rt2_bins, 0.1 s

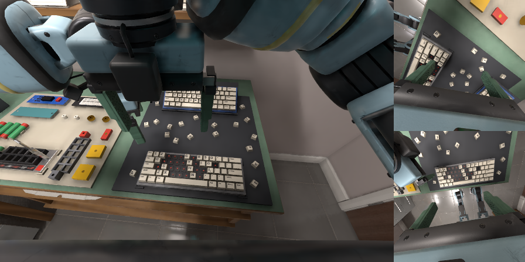R 362 50 260, 0 0 -100, 0 -100 0, 110. L 481 159 128, 1 0 -100, 96 28 1, 110. Base. Head 0 51. Camera 214 0 424, 62 0 -78, 0 -100 0

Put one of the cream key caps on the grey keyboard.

0 128 128 128 128 128 128 93 128 128 128 128 128 128 93 128 128 128 128 128
